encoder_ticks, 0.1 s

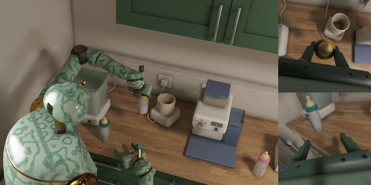R joints 41 16 -68 92 -93 37 -69, 379 153 972, -2 97 -24, 100 2 0, 84. L joints 123 42 -111 108 -139 108 66, 533 266 1178, 44 35 -83, 60 -80 -2, 50. Torso joints 390. Camera -145 -893 2249, 38 68 -62, 89 -46 4
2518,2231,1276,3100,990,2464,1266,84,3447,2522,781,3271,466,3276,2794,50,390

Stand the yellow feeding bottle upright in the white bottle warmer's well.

2517,2231,1277,3100,991,2464,1265,84,3419,2482,790,3126,482,3226,2720,40,390
